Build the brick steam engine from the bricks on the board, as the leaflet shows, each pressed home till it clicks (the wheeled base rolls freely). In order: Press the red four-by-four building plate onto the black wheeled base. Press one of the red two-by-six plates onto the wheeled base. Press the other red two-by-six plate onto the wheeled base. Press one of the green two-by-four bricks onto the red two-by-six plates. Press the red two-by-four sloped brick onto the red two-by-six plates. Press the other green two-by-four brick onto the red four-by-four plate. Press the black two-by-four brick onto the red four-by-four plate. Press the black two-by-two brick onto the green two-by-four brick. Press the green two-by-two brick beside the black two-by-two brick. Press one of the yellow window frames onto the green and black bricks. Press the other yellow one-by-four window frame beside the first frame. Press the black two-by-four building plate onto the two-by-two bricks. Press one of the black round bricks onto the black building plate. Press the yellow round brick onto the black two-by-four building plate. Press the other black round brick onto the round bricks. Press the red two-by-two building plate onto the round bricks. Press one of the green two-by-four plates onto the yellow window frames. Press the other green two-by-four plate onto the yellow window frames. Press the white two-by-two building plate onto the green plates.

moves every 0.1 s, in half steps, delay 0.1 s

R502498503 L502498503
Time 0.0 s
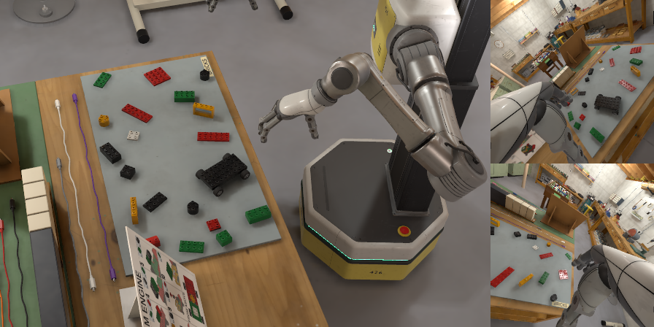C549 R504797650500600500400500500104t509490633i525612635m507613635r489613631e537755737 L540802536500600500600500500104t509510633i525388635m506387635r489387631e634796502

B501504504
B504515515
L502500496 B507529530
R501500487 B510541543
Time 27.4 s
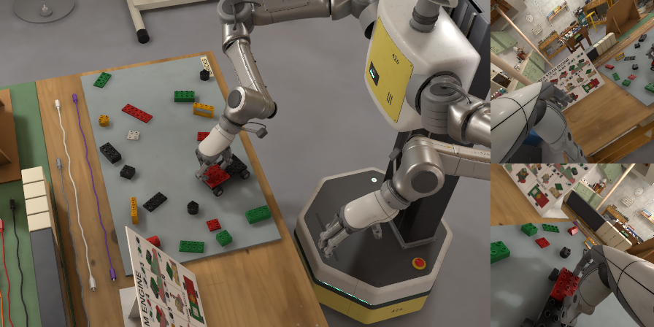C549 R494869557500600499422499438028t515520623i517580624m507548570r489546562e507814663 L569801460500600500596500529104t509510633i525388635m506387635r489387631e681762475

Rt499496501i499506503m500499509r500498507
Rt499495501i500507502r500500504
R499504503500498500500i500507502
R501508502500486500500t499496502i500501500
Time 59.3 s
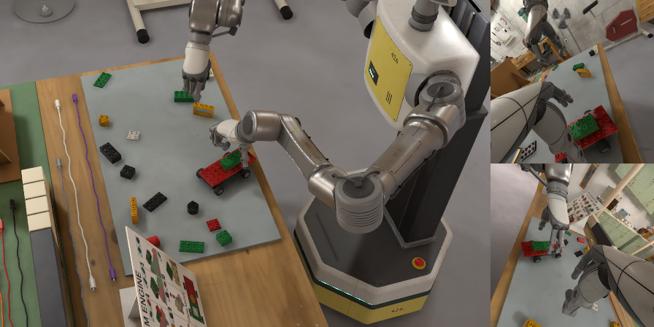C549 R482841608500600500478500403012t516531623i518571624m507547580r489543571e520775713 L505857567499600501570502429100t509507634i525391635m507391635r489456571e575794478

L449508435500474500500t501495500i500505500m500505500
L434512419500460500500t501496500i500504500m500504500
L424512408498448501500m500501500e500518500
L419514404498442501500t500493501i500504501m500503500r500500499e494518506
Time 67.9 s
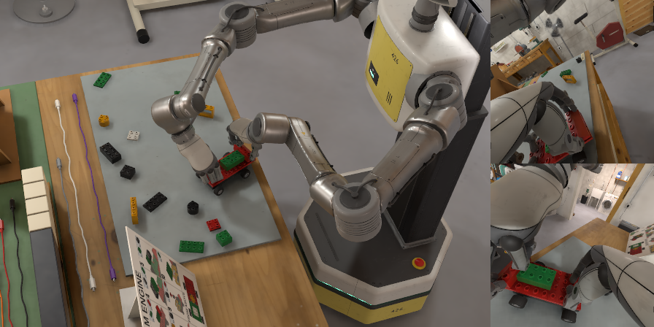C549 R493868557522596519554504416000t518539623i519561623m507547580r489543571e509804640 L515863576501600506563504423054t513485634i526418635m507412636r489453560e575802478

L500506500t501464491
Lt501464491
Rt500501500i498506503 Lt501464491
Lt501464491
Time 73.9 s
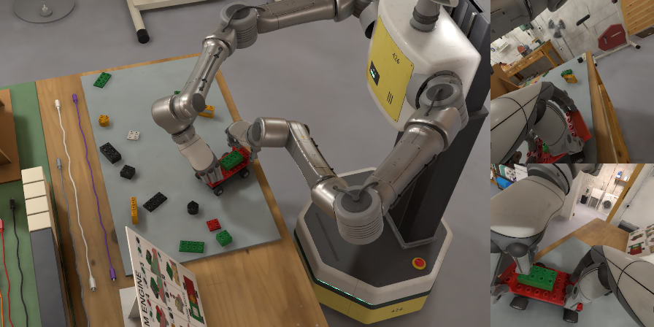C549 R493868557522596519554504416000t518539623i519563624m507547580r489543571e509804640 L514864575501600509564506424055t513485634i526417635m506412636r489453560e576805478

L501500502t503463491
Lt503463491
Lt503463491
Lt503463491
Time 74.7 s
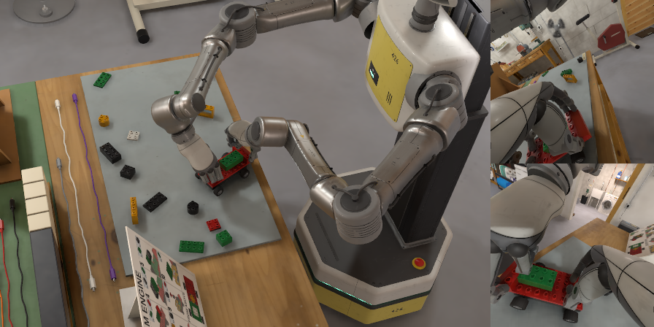C549 R493868557522596519554504416000t518539623i519563624m507547580r489543571e509804640 L514864575501600508564506424055t513485634i526417635m506412636r489453560e576804478

L501500502t501488499i499505500m500507499
Ri499505503 Lt500501500i500499500m501500500
L501498502m500499500
Li500498500
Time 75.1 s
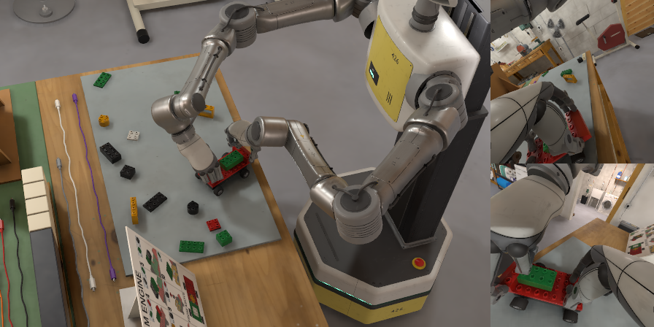C549 R493868557522596519554504416000t518539623i519562624m507547580r489543571e509804640 L514864575501600508564506423057t512487634i526417635m506410636r489453560e576804478

L501494502t500501500
L501490502t500502500i500496500m500498500
L501478502t499507499i500492500m500494499r500501503e497474499
L501466502t499506500i500492500m500493499r500502506e497468499
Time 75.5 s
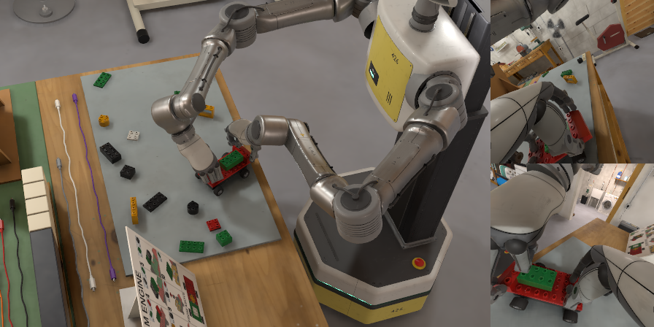C549 R493868557522596519554504416000t518539623i519562624m507547580r489543571e509804640 L514862575501600508564506423064t512490634i526412635m506407636r489454561e576801478

Ri498505503 L501464502t499503500m501497499r500503507
L501470502m501501500r500502506
L499480503t500499500m500503500r500501504
Lt500499500m500503500r500500503
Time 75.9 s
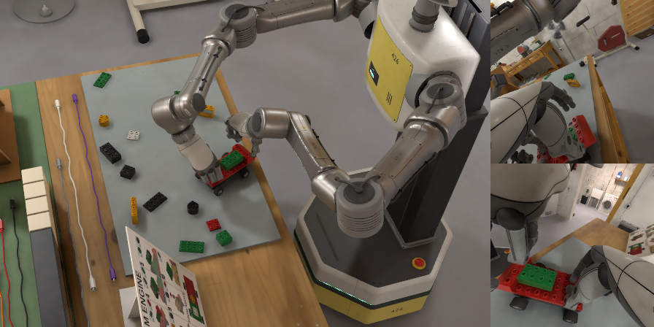C549 R493868557522596519554504416000t518539623i519562624m507547580r489543571e509804640 L514856575501600508564506423071t511493634i526407635m507404635r489457569e576797477

Lt500499500
L501500502
Ri498505502
Li499499500m500501500
Lt500503501i498494501m499513496
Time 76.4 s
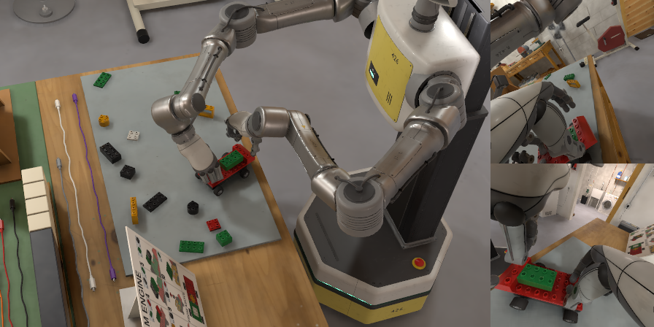C549 R493868557522596519554504416000t518539623i519562624m507547580r489543571e509804640 L514856575501600508564506423070t512492634i526407635m507406635r489456571e576797477

Lt499510501i495488501m498532482
Lt498515500i494485500m499540462
Lt498514498i493489498m501530453
Li495494498
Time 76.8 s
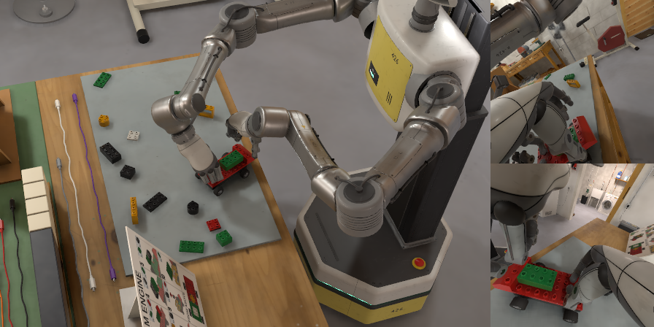C549 R493868557522596519554504416000t518539623i519562623m507547580r489543571e509804640 L514856575501600508564506423070t509505634i520391636m505446605r489456571e576797477

hold
Lt500501500m500500496
hold
Lm500500499
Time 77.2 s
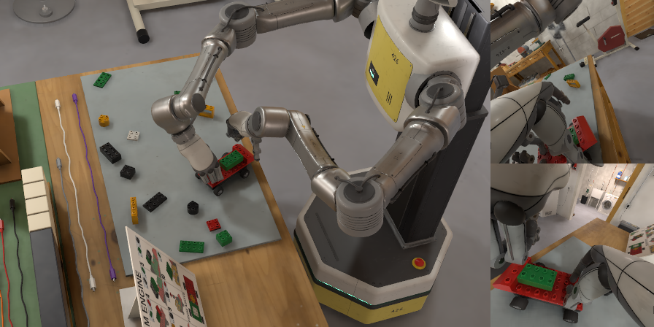C549 R493868557522596519554504416000t518539623i519562623m507547580r489543571e509804640 L514856575501600508564506423074t509510633i516388634m506453581r489456571e576797477

Ri499504503
hold
hold
R500496504t500497500i498508503 L501498502t501495501i500508502
R500484507e499488498 Lt501491501i500512502
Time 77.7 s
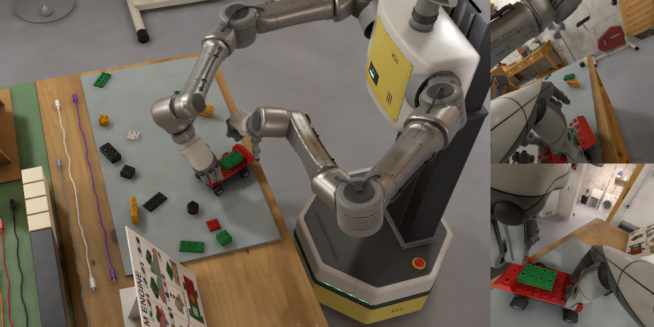C549 R493868557522596519554504416000t518539623i519562623m507547580r489543571e509804640 L514856575501600508564506423074t509510633i516388634m506453580r489456571e576797477

R496472517500502500500i498508503e496480512 Lt502489501i500513501
R491462530498506501500i500500499 Lt502490500i500511499
R477462560497514502500i501496498 Lt502491499i500509496
R463468590498522504500i501495497 L502498503t502491496i500509493
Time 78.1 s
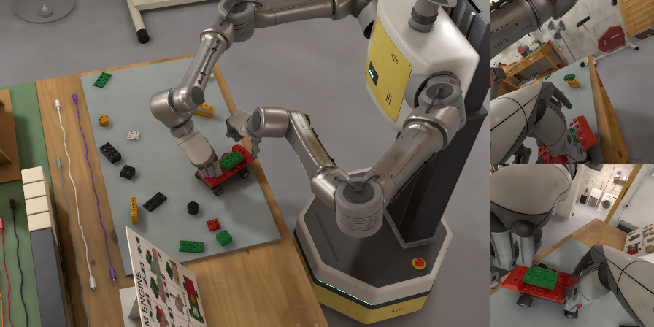C549 R492863560522596519552505415006t517537622i517570627m507547580r489543571e507800645 L514855575501600508564506423053t511498634i516404636m506453580r489456571e576796477

R453472611496530505500e490478625 Lt502491492i500509490
R450476618496538505500e499472631 L499498506t502491490i500504495
R449476621495542508500e510472634 L490502521500496500500t501496495i500503496
R451476620497544509500e522474631 L476504540498490501500t501497496
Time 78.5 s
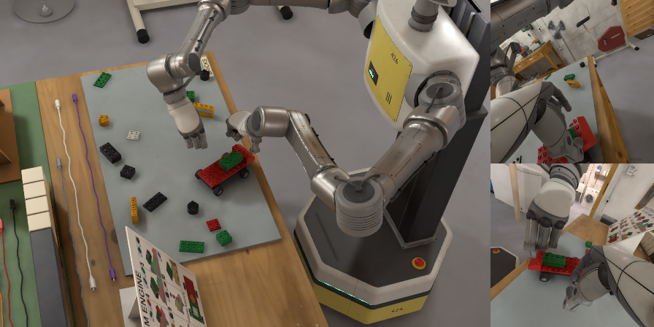C549 R482858581521597511532504405004t517537622i518566624m507547580r489543571e505794671 L514855576501600508564506423035t513485626i516416626m506453580r489456571e576796478

R452478621498548508500e531470623 L460506564498480501500t500495502i501507499m500500499r500500499
R451478620498550508500e537470612 L445506585498470501500t500501501i500500499m501500500r500500501
R451476620499550510500e542468602 L435506599496460500500t500499499i500499500r500500501
R451474620500552512500e546468594 L430504605494454502500t500500497
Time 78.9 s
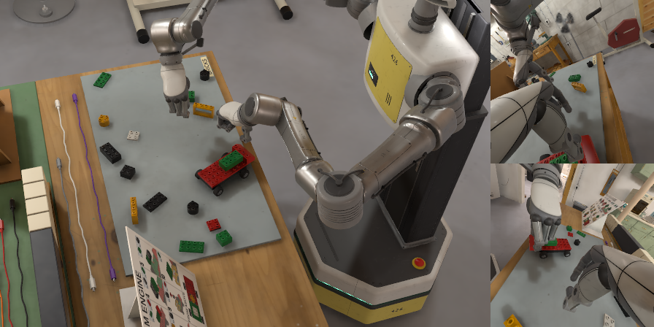C549 R471853606517598503498503400003t517537622i518566624m507547580r489543571e512788699 L505857588501600508574505433029t514481625i517420624m507453580r489456571e564803488

R453478619500550512500e549472583 L430508609495448503500i500499500m499500500
R453476616500550512500e548472571 L430504609495446503500
R452476614502548511500e545474559 L429506608495446503500
R454476613504544509500 L428506606497448502500
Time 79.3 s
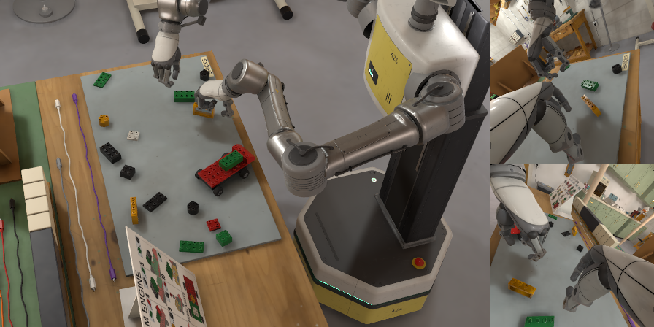C549 R459848631509600497460501408003t517537622i518566624m507547580r489543571e523780719 L490858611500600504593501463030t514481623i516417624m506453580r489456572e547808516

R453476611505540508500 L430506605497452502500
R454478606507536507500 L435508599497458502500e483498666
R461480592506528506500 L447516584497468502500e496490645
R468484576503522505500 L459526562497478502500e505484618
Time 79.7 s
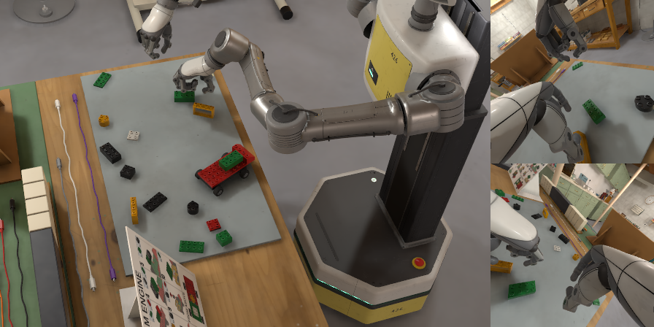C549 R448844656503600498434500424003t517537622i518566624m507547580r489543571e532776729 L474861633501600501600499497030t514481622i516417624m506453580r489456572e540809551

R478488555503514505500 L475530535499488503500e506482575
R486490538504508502500 L488526515e503486538
R494494516 L497516502e503492512
R499496503 L501504497e502498503
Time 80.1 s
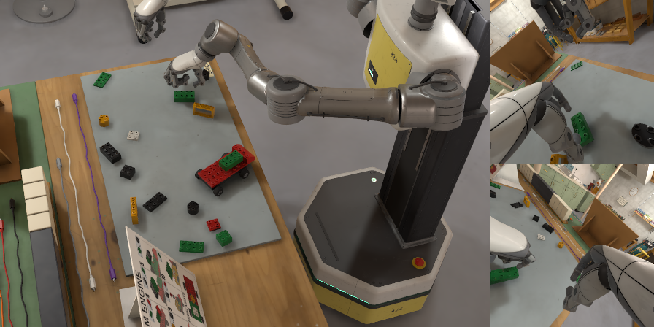C549 R443841669500600500426500433003t517537622i518566624m507547580r489543571e535775732 L468867642501600499600499507030t514481622i516417624m506453580r489456572e541805568

Le502506503
hold
hold
hold
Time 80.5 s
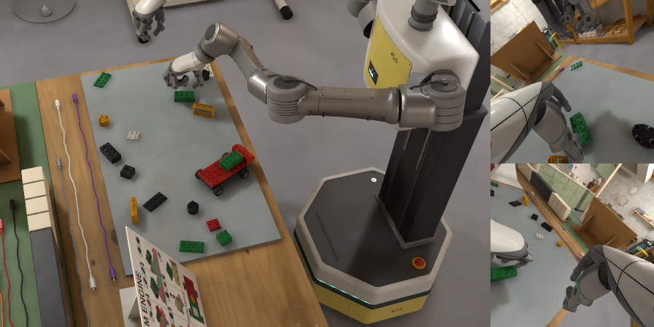C549 R442841670500600500426500433003t517537622i518566624m507547580r489543571e535775732 L468868642500600500600500507030t514481622i516417624m506453580r489456572e541805568

hold
R502496496 L504498495
hold
hold
R503498498 L503498498
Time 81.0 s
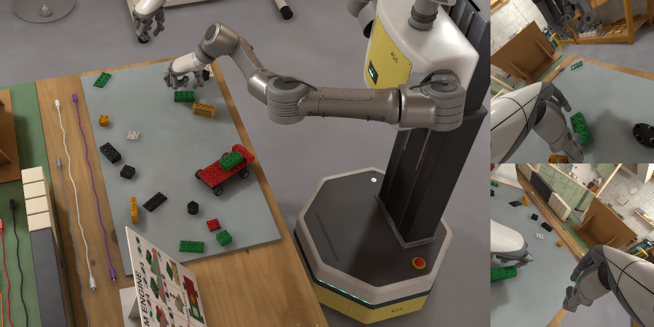C549 R442841669500600500426500433003t517537622i518566624m507547580r489543571e535775732 L468868642500600500600500507030t514481622i516417624m506453580r489456572e541805567

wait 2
L503508498e502498506
L503518498e500498512
L501518497e502500511
L501516497e502500511
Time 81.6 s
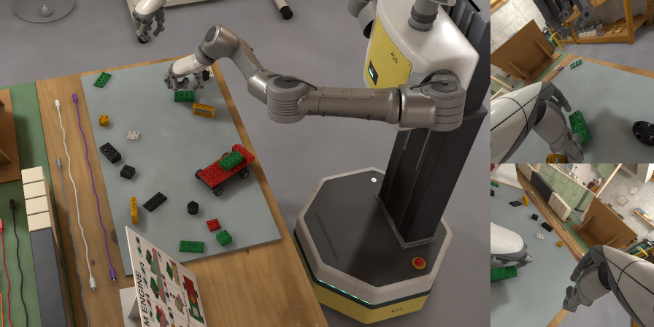C549 R442841669500600500426500433003t517537622i518566624m507547580r489543571e535775732 L468870641500600500600500507030t514481622i516417624m506453580r489456572e540805567

L502512499e502496511
L503506498e501494509
L503504498e501492509
L503504498e500494512
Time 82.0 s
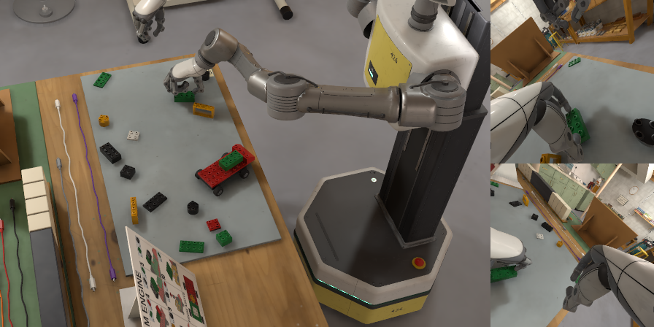C549 R442841669500600500426500433003t517537622i518566624m507547580r489543571e535775732 L468873641500600500600500507030t514481622i516417624m506453580r489456572e540803568

Le500498512
hold
hold
Lt500497500i500504500
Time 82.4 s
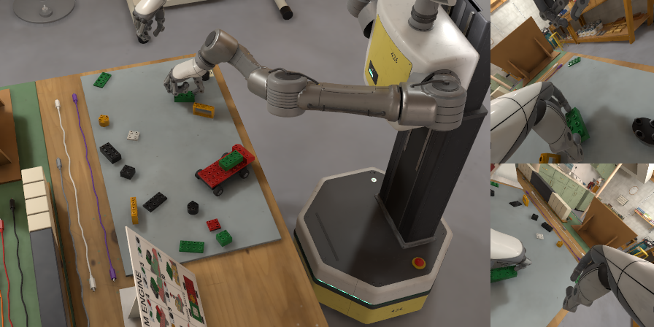C549 R442841669500600500426500433003t517537622i518566624m507547580r489543571e535775732 L468874641500600500600500508028t515480623i516418624m506453580r489456572e540801569

Lt501496500i501505500
hold
Lt499500500i500501500
Lt500497500i500505499m501500498r500500498
Lt500494499i501508498m501500496r500500497
Lt500493499r500500497
Lt500492498i501508498m500500497r500500497
Lt500492498m500500497r500500497
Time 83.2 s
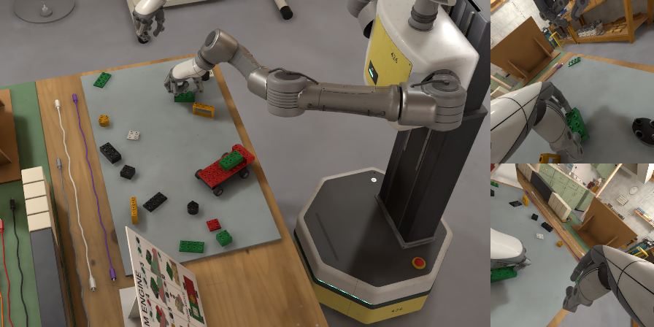C549 R442841669500600500426500433003t517537622i518566624m507547580r489543571e535775732 L468874641500600500600500508028t515480623i517419623m507453576r489456569e540801569

Lt500492498m500500497r500500497
Lt500492498m500500497r500500497
L503490498t500492498m500500497r500499497
L503470498
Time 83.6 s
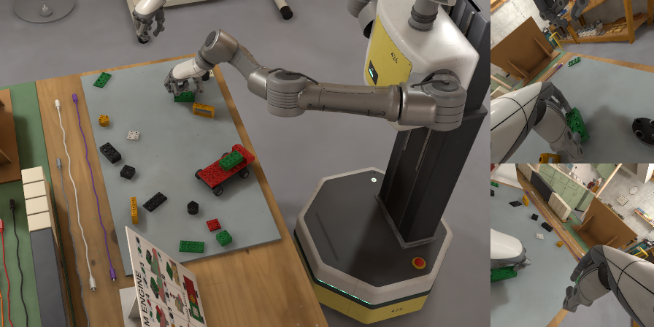C549 R442841669500600500426500433003t517537622i518566624m507547580r489543571e535775732 L468874641500600500600500508028t515480622i517419623m507453573r489456565e540801569

L504440495500504500500t500493499m500500497r500499497
L507414488500512500500
L515410464500520500500e493438438
L525424432500526500500t500492499m500499498r500499499e495440403
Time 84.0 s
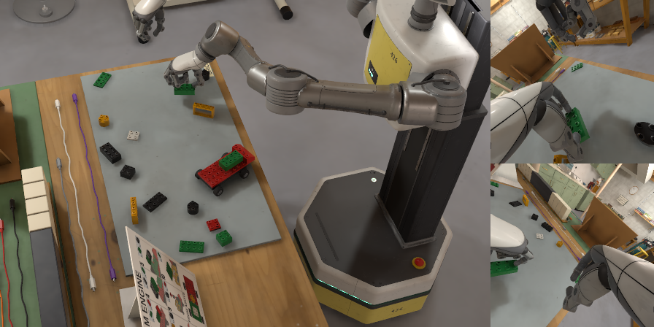C549 R442841669500600500426500433003t517537622i518566624m507547580r489543571e535775732 L468863641500600500600500504028t515480622i517420623m507453569r489455561e539795565

L533448403500530500500e503458372
L539476387501536497500e513478358
L542494380501538497500e525488355
L543498379501540497500
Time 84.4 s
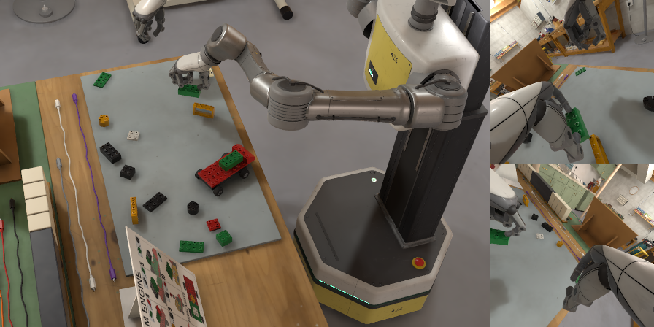C549 R442841669500600500426500433003t517537622i518566624m507547580r489543571e535775732 L474851623499600500598501482028t515480623i517420623m507452568r489454561e540785539

L542498380501540497500
L543500379500540496500
L542500380498538497500e558478394
L542500380499538498500e565470401
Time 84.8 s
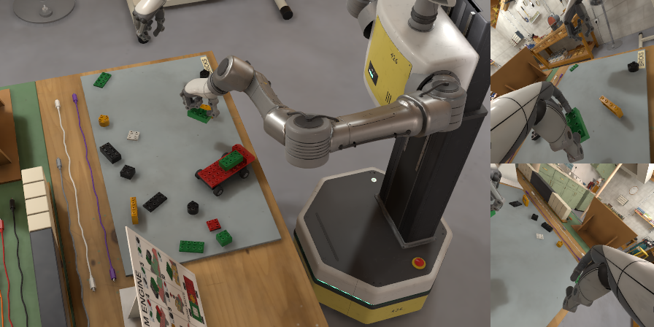C549 R442841669500600500426500433003t517537622i518566624m507547580r489543571e535775732 L483851598499600500589501454028t515480623i517420623m507452568r489454561e550783510

L542500380501534497500e568468411
L541502383501530497500e567472423
L536508398501524497500e557478441
L530518417499516498500e546488456
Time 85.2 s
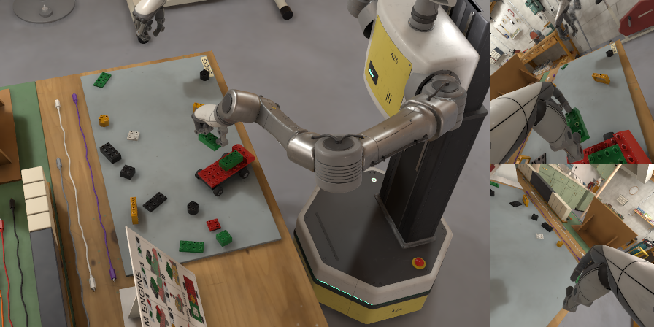C549 R442841669500600500426500433003t517537622i518566624m507547580r489543571e535775732 L491852573499600500575501434028t515480623i517420623m507452568r489454561e565777490

L520526442499510498500e528502473
L513530468e508512490
L506526487
hold
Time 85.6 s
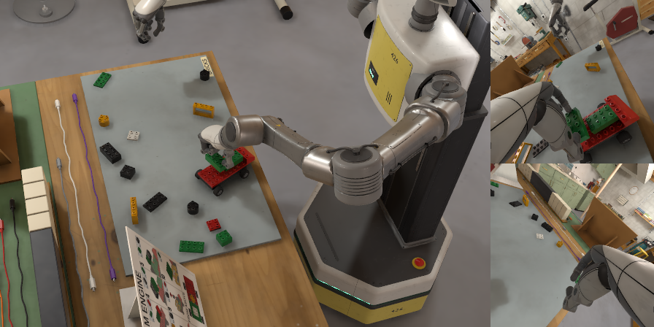C549 R442841669500600500426500433003t517537622i518566624m507547580r489543571e535775732 L496857560500600500569500427028t515480623i517420623m507452568r489454561e572777482

hold
hold
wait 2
L503500501
hold
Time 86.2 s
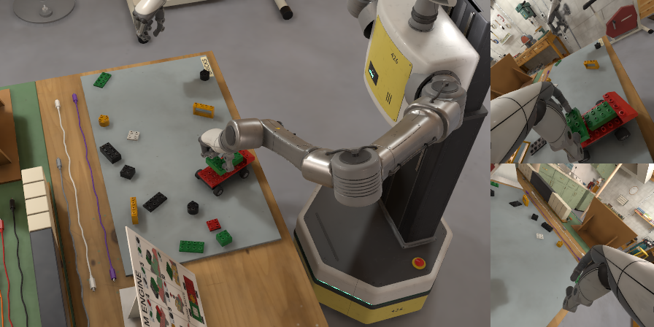C549 R442841669500600500426500433003t517537622i518566624m507547580r489543571e535775732 L496858559500600499569500427028t515480623i517420623m507452568r489454561e572778483

hold
hold
L504504500
L504510500503500501500
L503514501
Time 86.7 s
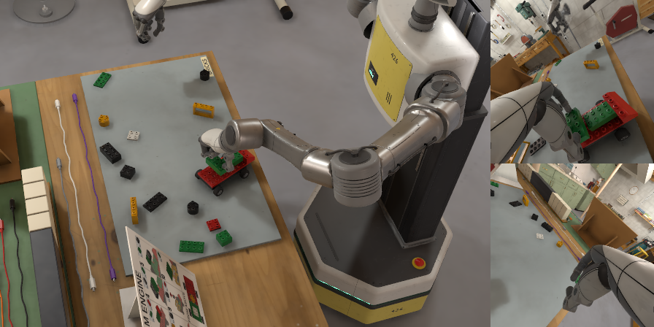C549 R442841669500600500426500433003t517537622i518566624m507547580r489543571e535775732 L496859560500600499569500428028t515480623i517420623m507452568r489454561e572778483

L503516501
L504512500
L504508500
L504504500
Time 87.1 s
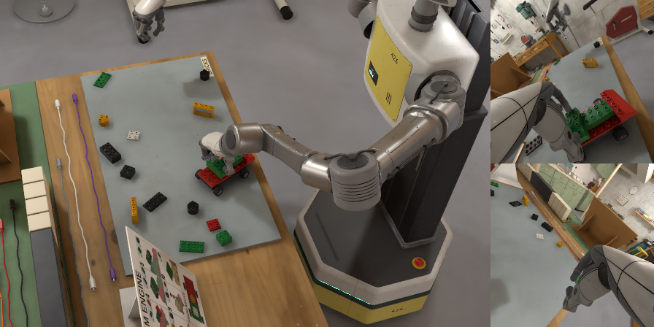C549 R442841669500600500426500433003t517537622i518566624m507547580r489543571e535775732 L496862560500600501569501428028t515480623i517420623m507452568r489454561e572781482

L503504501
hold
L503502501
hold
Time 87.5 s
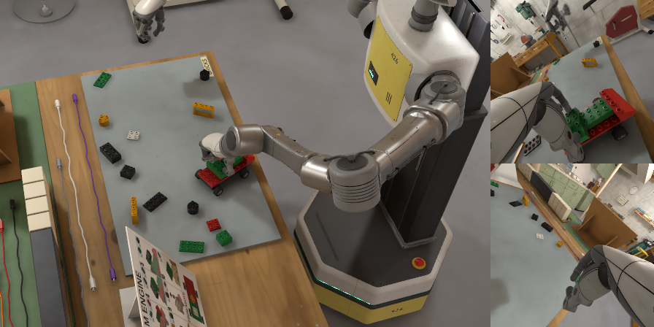C549 R442841669500600500426500433003t517537622i518566624m507547580r489543571e535775732 L496863560500600500569501427028t515480623i517420623m507452568r489454561e571782482

L503502498
hold
hold
hold
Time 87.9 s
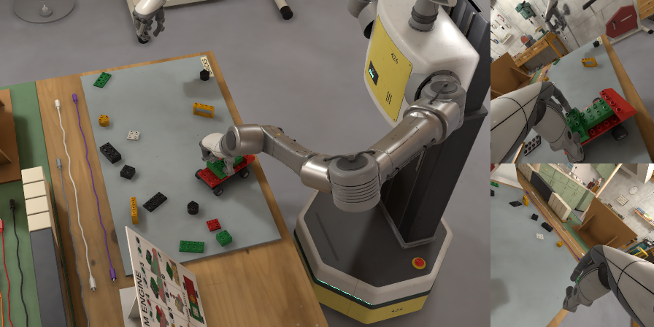C549 R442841669500600500426500433003t517537622i518566624m507547580r489543571e535775732 L496863560500600500569501427028t515480622i517420623m507452568r489454561e571782482

L503498498
L503494498
hold
hold
hold
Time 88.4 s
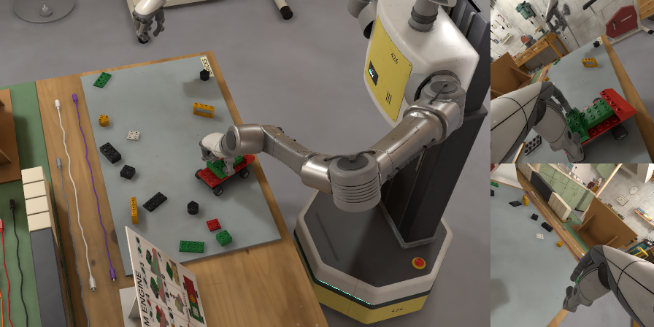C549 R442841669500600500426500433003t517537622i518566624m507547580r489543571e535775732 L496863560500600500569501428028t515480623i517420623m507452568r489454561e572781482

L503500501
L503502501
L502502499
L503502498
hold
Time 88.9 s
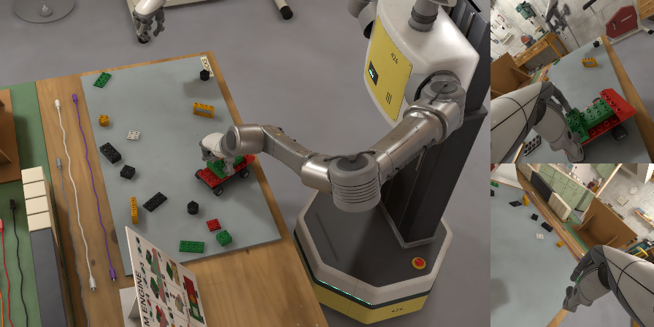C549 R442841669500600500426500433003t517537622i518566624m507547580r489543571e535775732 L496863560500600501569501427028t515480623i517420623m507452568r489454561e572782482

hold
L502500499
hold
hold
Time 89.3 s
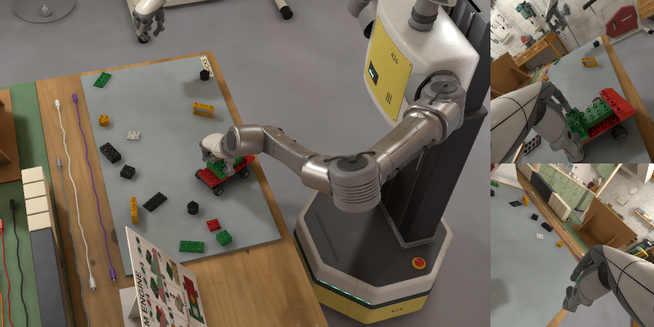C549 R442841669500600500426500433003t517537622i518566624m507547580r489543571e535775732 L496863560500600500569501428028t515480623i517420623m507452568r489454561e572782482

R496502479t500498500i500501500 L503508501
R490510454t499495500i499504500 L503516501
R482518428500502500500t499492500i499508500 L502522499
R475524406t499490500i499510500e449516443 L502526496
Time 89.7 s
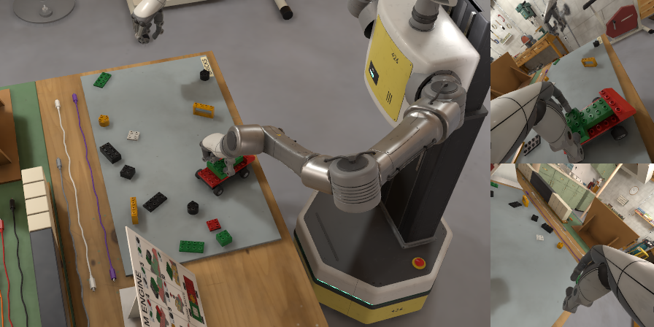C549 R441842665500600500426500433006t517535622i518567624m507547580r489543571e532776729 L496863560499600500569501428029t515481622i517420623m507452568r489454561e571783482

R468530392501502502500t499492500e442518428 L502530496
R467530383501502502500e437526417 L502528496
R468530380499504503500e442528414 L503528498
R468532380e445532407 L503526498
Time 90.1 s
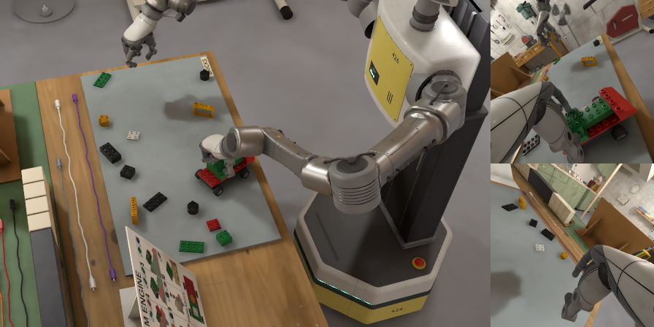C549 R435848643501600501425501434021t515525622i517577624m507547580r489543571e520780715 L496865560499600501569501428030t515482621i517420622m507452568r489454561e571784482

R466532381499504503500e449532399 L505518497
R466532381e454534392 L505508497
R468530380499502503500e460538386 L503502498
R468528380499504503500e470536379 L503498498
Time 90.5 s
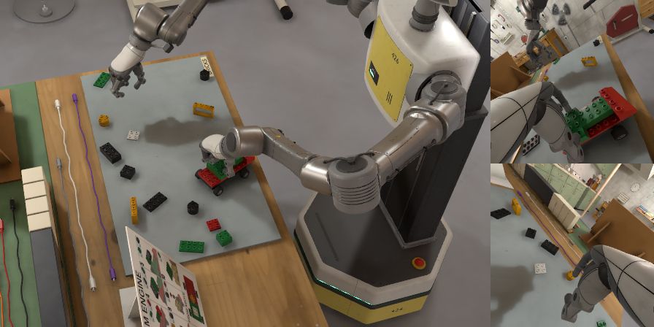C549 R428856618501600500423501436022t515524622i517577624m507547580r489543571e510787694 L496864560500600501569501428029t515481621i517420622m507452568r489454561e571783482

R470528384 L504498500
R472526390499502503500 Lt500492498m500499500r500499500
R477522405499502503500
R481522422 Lt500493499
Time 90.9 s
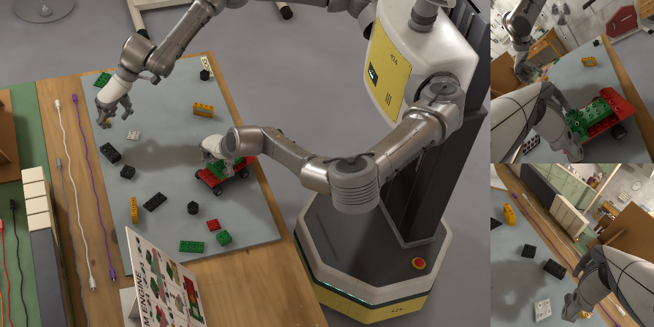C549 R421862594501600500422501437022t515524622i517577624m507547580r489543571e505794668 L496864560500600500569500428029t515480622i517420623m507452567r489454560e571783482

R488520448
R495518470
R499510487
R501502497 Lt500493499
